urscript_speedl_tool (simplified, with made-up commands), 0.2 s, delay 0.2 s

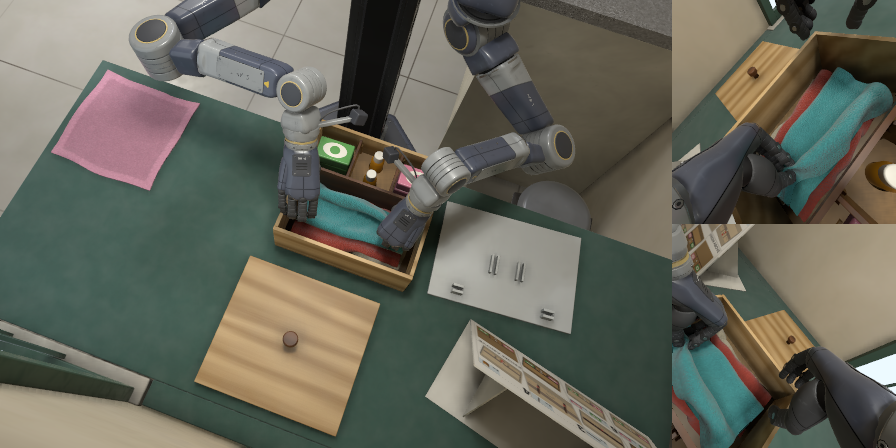R 8 975 426, 0 100 0, 1 0 -100, 42, tips 15 20 124, 21 76 125, 4 77 125, -12 76 122, -28 79 109. L 188 1069 402, 9 97 24, 62 -24 75, 1, tips 16 -35 125, 22 -51 126, 3 -51 126, -12 -47 121, -27 -49 109. Base. Camera 1130, 6 93 36, 100 -7 0

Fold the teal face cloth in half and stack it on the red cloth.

right: speedl(in_tool([0.048, -0.026, 0.083, 0.00, 0.00, 0.00]), a=5)
right: rq_move(172)
right: set_thumb([0.000, 0.008, 0.000])
right: set_index([0.000, -0.014, 0.000])
right: set_middle([0.000, -0.013, 0.000])
right: set_ring([0.000, -0.017, 0.000])
right: set_little([-0.002, -0.017, 0.000])
left: speedl(in_tool([-0.006, -0.004, 0.010, 0.25, -0.07, 0.00]), a=5)
left: rq_move(255)
left: set_thumb([0.000, 0.000, 0.000])
left: set_index([0.000, 0.000, 0.000])
left: set_middle([0.000, 0.000, 0.000])
left: set_ring([0.000, 0.000, 0.000])
left: set_little([0.000, 0.000, 0.000])
set_base([0.000, 0.000, 0.00])
